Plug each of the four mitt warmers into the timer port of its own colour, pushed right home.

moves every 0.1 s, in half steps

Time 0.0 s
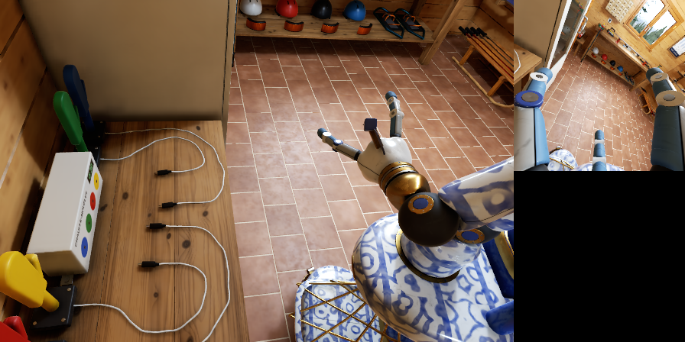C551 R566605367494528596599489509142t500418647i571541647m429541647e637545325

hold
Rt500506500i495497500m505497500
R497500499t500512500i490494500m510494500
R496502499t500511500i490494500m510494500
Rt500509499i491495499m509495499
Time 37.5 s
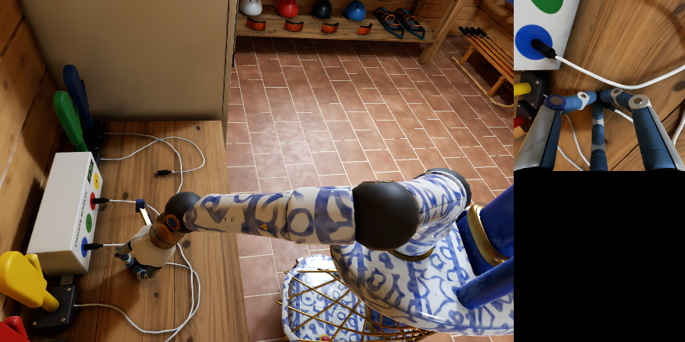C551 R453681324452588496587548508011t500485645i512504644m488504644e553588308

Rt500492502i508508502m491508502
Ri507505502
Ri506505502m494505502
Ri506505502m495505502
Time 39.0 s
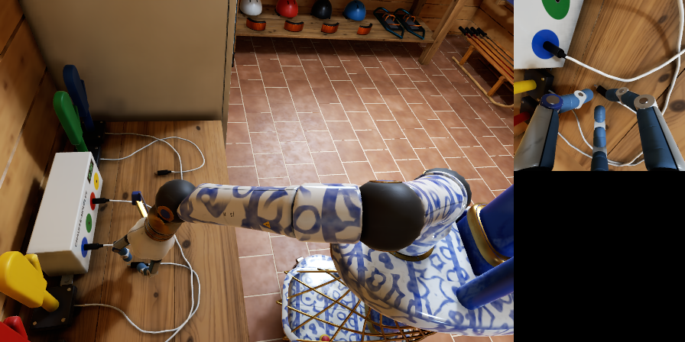C551 R456673324461592497592539508018t500482645i514509645m486509645e554586308

R520474504501500483500t500500501i500499500m500499500
R514484504501500489500t500497502i504502503m496502503
Rt500501500i499499500m501499500
Rt500505498i494497498m506497498
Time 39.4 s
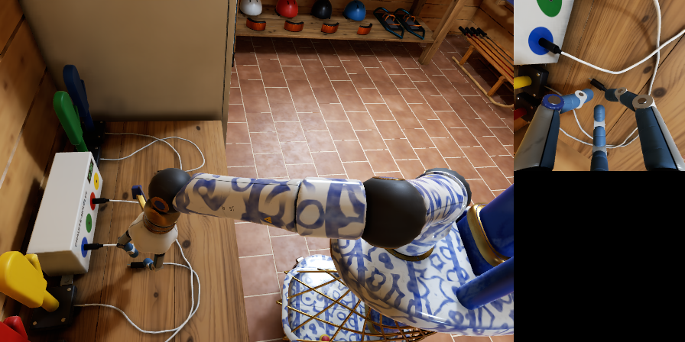C551 R459670325469595497595531508020t500481646i515509646m484509646e554586308

R500500500t500500501i501501501m499501501
Rt500498501
hold
hold
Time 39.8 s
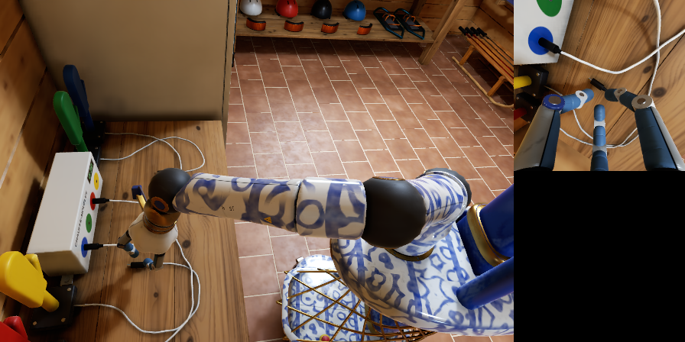C551 R459670325469595497595531508020t500482646i515509646m485509646e554586308

hold
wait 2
R496506499501500496500
R489516497501500489500
R482532497502498485500
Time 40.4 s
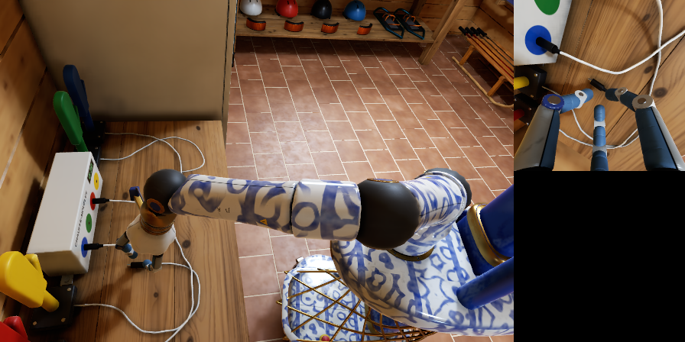C551 R458671324473596498596527509022t500481646i516510647m484510647e552589309

R480544498502496480500
R487544498
R494536500
R500522500
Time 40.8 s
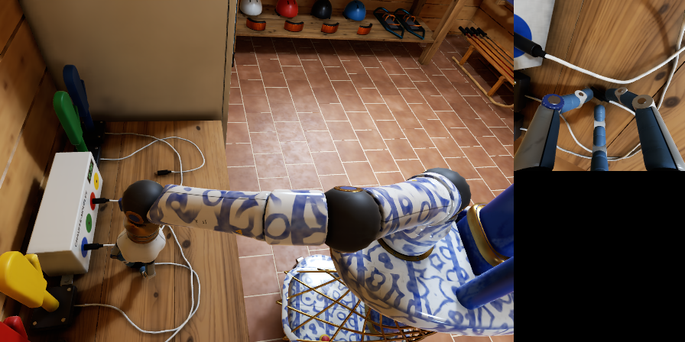C551 R456680324481598498598519511022t500481646i516510647m484510647e545598311

R498516501
R498514501
R496512499499500503500
R493512498498500507500t500498502
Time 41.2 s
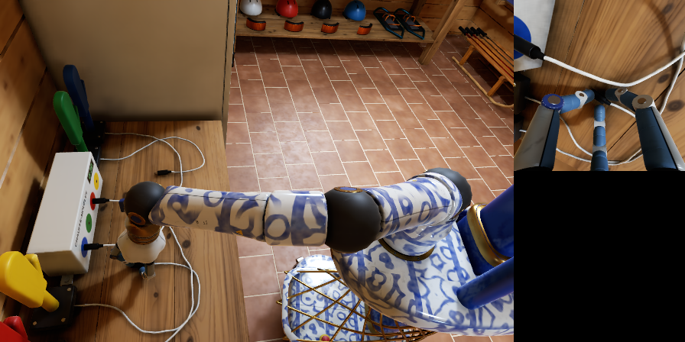C551 R455681324479598498597521510020t500483645i516510647m484510647e545598311

R493510498499500511500t500497503
R496508499499500511500t500495504
R497506499499500511500t500497503i498498500m502498500
R499506498498500513500t500498501i496497500m504497500
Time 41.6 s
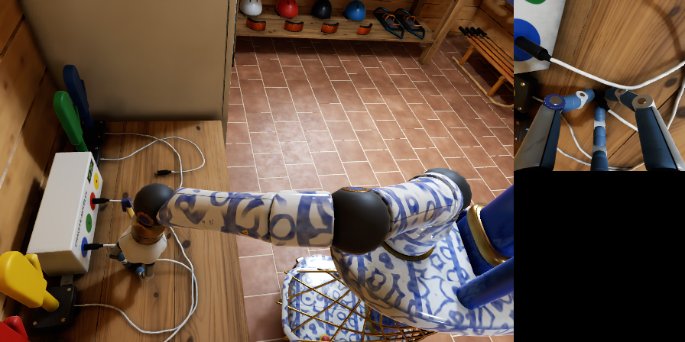C551 R454681324472596497595528510021t500483646i516510647m484510647e547595310

R499506498498500515500i496497500m505497500
R502504499499500517500i495498500m505497500
R502502499499500517500t500503499i497499498m503499498
R502502499497500518500t500507497i494497496m506497496
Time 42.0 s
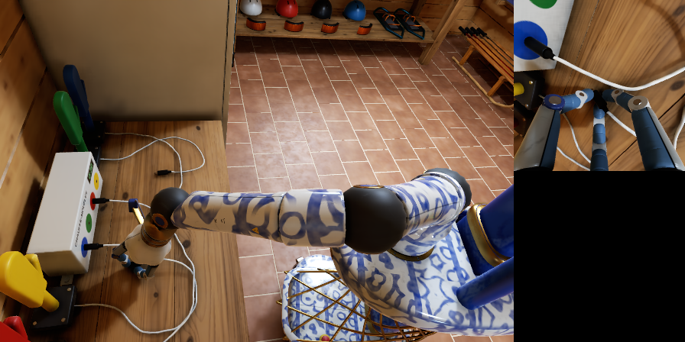C551 R453681324460591496591540510015t500482647i512507647m488506647e551591308

R501502502499500517500t500508497i493497496m506497496
R503500501499500511500t500508497i492495496m508495496
Rt500508497i491495495m509495495
Rt500508497i490494495m510494495
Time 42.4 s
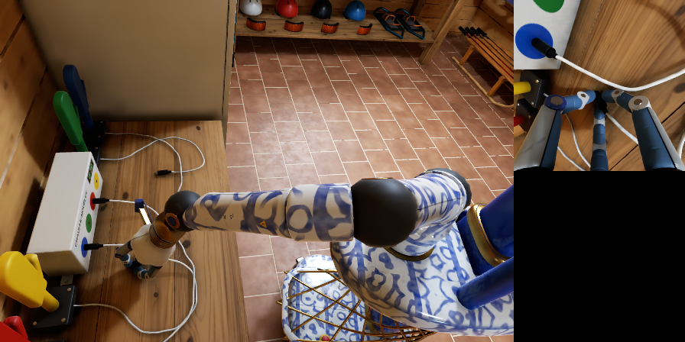C551 R453681324452588495587548509012t500485646i511506646m489506646e552587309

Rt500509496i489494494m511494494
R500498500i488493493m512493493
R500490500t500510495i487492492
R499480503501500502500t500511495i486492492m513492492
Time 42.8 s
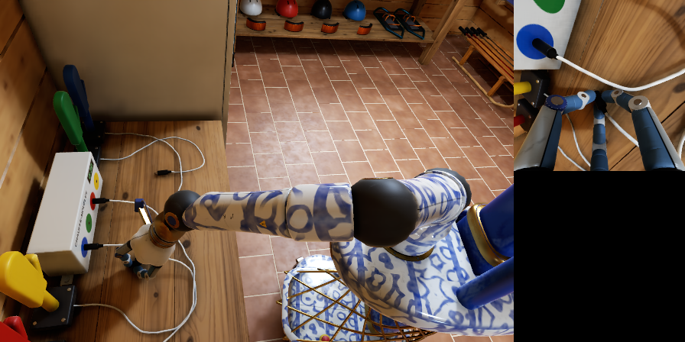C551 R453680324453588495587548509011t500485646i511506645m489506645e553587309

R497460511499500509500t500512494i485492491m514492491
R495446525497498518500i484491490m516492490
R487438546498498526500t500513494m517491490
R479440567497496530500t500514493i483490489m517491489e507446569
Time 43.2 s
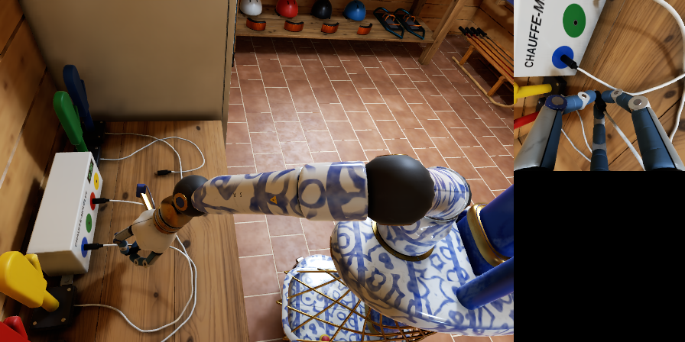C551 R451670329443582493581558509010t500486645i511506645m490506645e555578315

R473454582495496531500i481490488m518490488e495460583
R469472589495496531500t500515492i480489487m519490488e484480576
R465486595496498533500t500516491i479489486m520489486e473508555
R463498595496498533500e463532535
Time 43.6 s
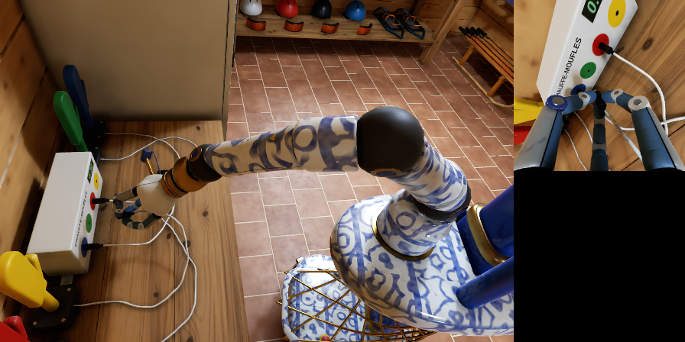C551 R445663347426567489566575508009t500486645i511506645m490506645e553574329

R461510596496496535500t500517490i478488484m522489485
R458520595496496535500t500518490i477487484m523488484
R455532585496498533500i476486482m523488483
R458540572497498530500t500519489i475486482m524487482
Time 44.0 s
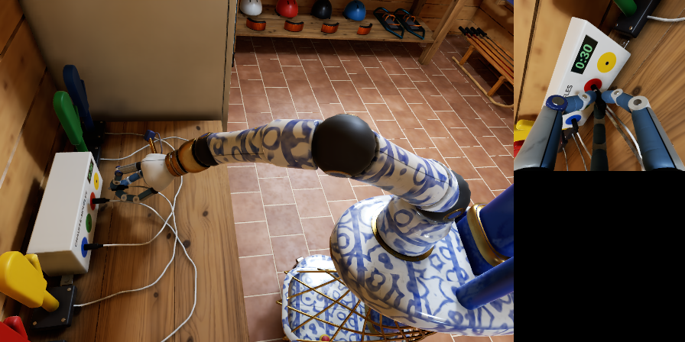C551 R436666366413548486547588507009t500487645i511506645m490506645e542587337

R461544550498498521500t500520488i474486481m525487481
R467538527498498513500
R478524509
R485512500
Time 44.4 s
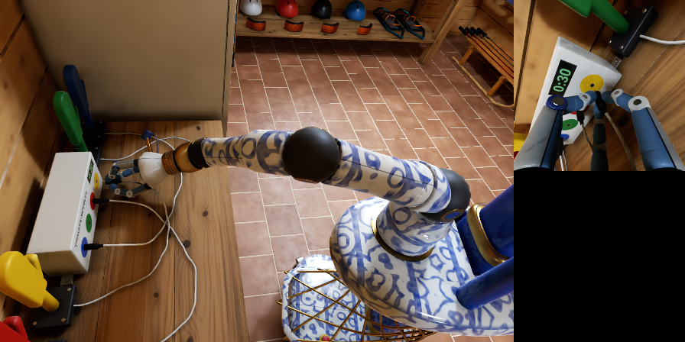C551 R429674374409538484537593506009t500487645i510506645m490506645e535600343

R493504498
hold
hold
hold
R496494499500498500500
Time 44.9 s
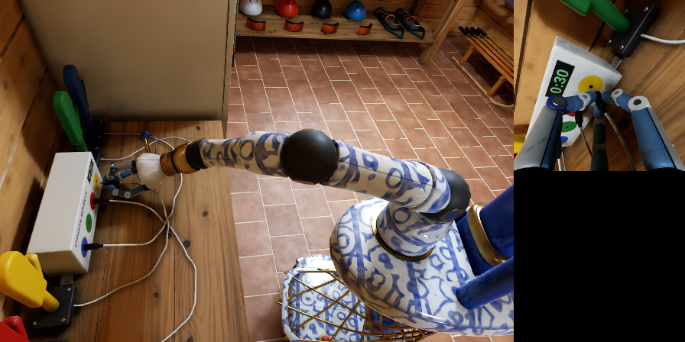C551 R428674374409538484537593506009t500487645i510506645m490506645e535601343

R489490499501496497500
R489492499
R491496499
R489498499
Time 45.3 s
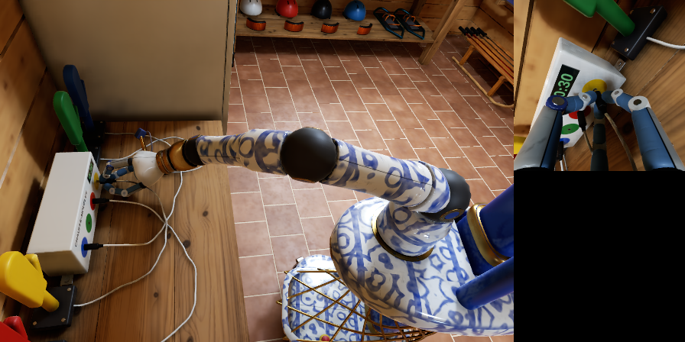C551 R426673374409539483538592508009t500487645i510506645m490506645e535600344

R486500496
R483500493
R480500490
R478500490
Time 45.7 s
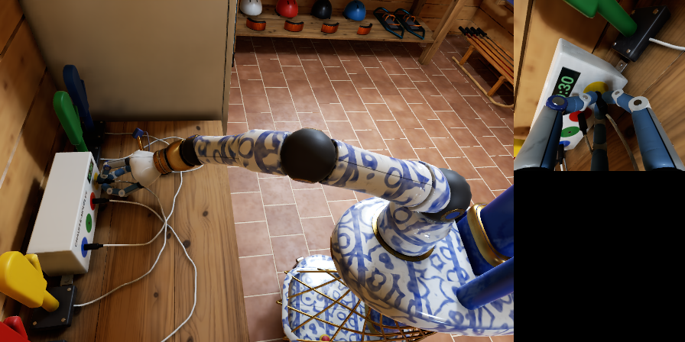C551 R424673373409539483538592508008t500488644i510508645m490507645e534602344

R476498489t500517490i475484481m526486481
R476500489t500517490m525484481
R480502490
hold
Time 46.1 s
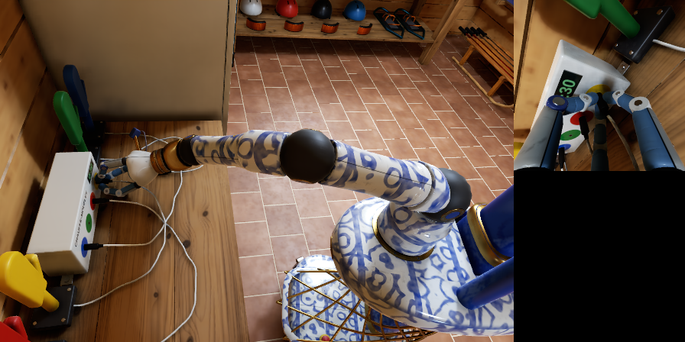C551 R423672373409539484538592507008t500490643i510509645m490508645e534602344

R484502488
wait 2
R489500493t500508496i486491492m513491492
R497500497t500499500i499500500m501500500
R499500498i501500500m499500500
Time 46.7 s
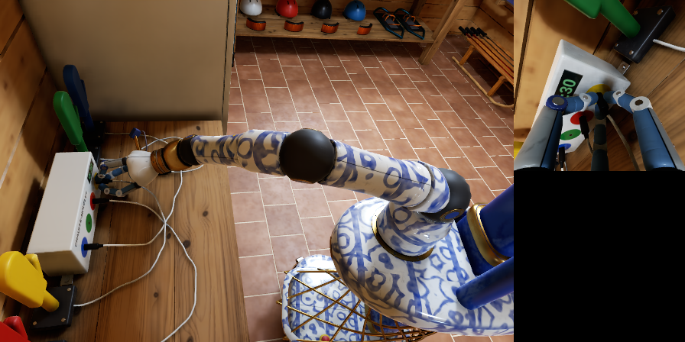C551 R423672373409539483538592507011t500489643i512510646m489508646e534602344

R499500498t500499500i501500500m499501500
R499500498500498500500t500498500i501500499m499501499
R501500497t500497500i501501499m498501499
R510498499t500491502i506502500m494503500
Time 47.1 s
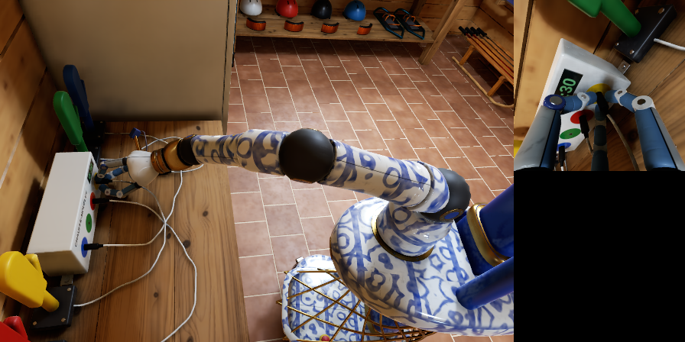C551 R423672373410539482538592508015t500486643i514511646m488509645e534602344

R520490502499500498500t500488503i507502500m493502501
R527476506501500491500t500492503i506501501
R533466506504498480500t500497502i503500501m496501501
R538454509506498471500
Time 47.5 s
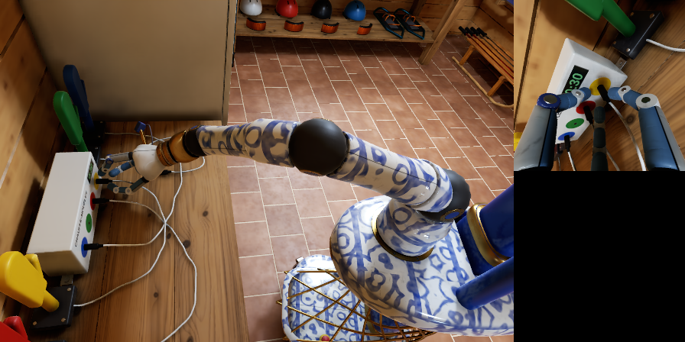C551 R429667374414547483546588510030t500477646i520512647m481511646e537595343

R543448516506498467500t500502500i498499500m501499501
R547450523508498464500t500501500m501499500
R551460528509498462500t500504499i494497498m505497498
R556476533509500462500t500501500i500499500m500499500
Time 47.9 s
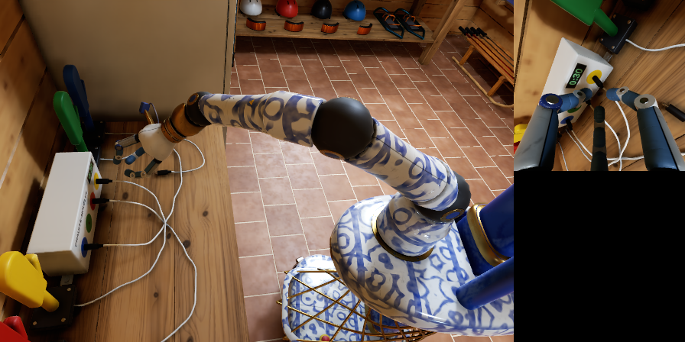C551 R440659379429568485567573515023t500480646i517510646m483510645e543583343

R559488536509500462500t500503499i497498499m504498499
R560500538507500462500t500501501i500500501m499500501
R558510538507498462500t500501500i498499500m501499500
R555520535509498462500t500505499i494497498m505497498
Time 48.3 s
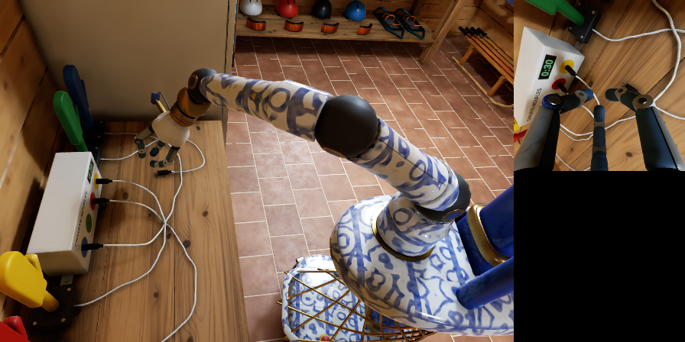C551 R453660387449585489583552519021t500481646i516509646m484509646e544581343

R550528533509498462500t500500501i500500501m500500501
R539534525506498467500t500499501i502501501m499501501
R529536520506500473500
R517534514503500484500t500499500
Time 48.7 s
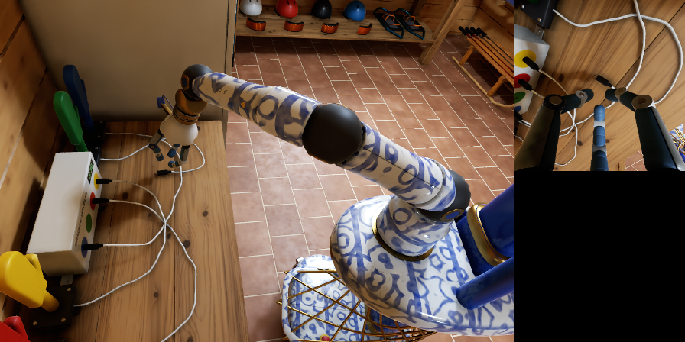C551 R461667392469595494592532521021t500481647i516509647m484509646e541587344

R508526506
R503514501499500498500
hold
hold
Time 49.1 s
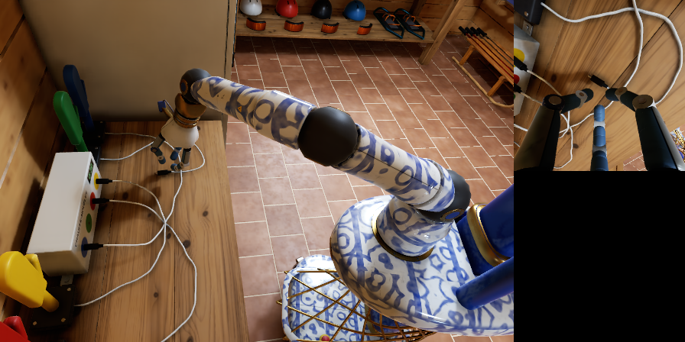C551 R462670392470595493593531521022t500481647i517510647m484509646e540589344

hold
R494506502501498496500
R488516502501496491500
R480532502504494486500
